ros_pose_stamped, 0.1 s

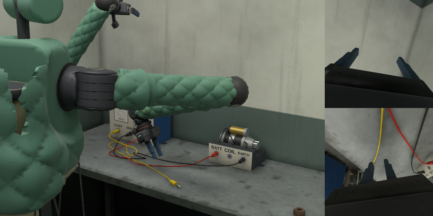R 622 -254 89, -14 -48 -87, 96 -29 0, 30. L 847 -18 674, 95 -2 -32, 2 100 0, 110. Base. Camera -1237 -912 867, 91 31 -28, 32 -95 0
right_pose: {position: {x: 0.6218, y: -0.2538, z: 0.0894}, orientation: {x: 0.777, y: 0.574, z: -0.207, w: 0.154}}
right_gripper: {position: 0.0295}
left_pose: {position: {x: 0.8471, y: -0.0181, z: 0.6737}, orientation: {x: 0.008, y: 0.811, z: -0.005, w: 0.585}}
left_gripper: {position: 0.1100}
base: {forward: 0.0000, left: 0.0000, turn_left: 0.000}

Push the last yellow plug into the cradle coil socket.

right_pose: {position: {x: 0.5814, y: -0.2988, z: 0.0848}, orientation: {x: 0.831, y: 0.494, z: -0.221, w: 0.132}}
left_pose: {position: {x: 0.8469, y: -0.0188, z: 0.6740}, orientation: {x: 0.008, y: 0.811, z: -0.005, w: 0.585}}
base: {forward: 0.0000, left: 0.0001, turn_left: 0.000}
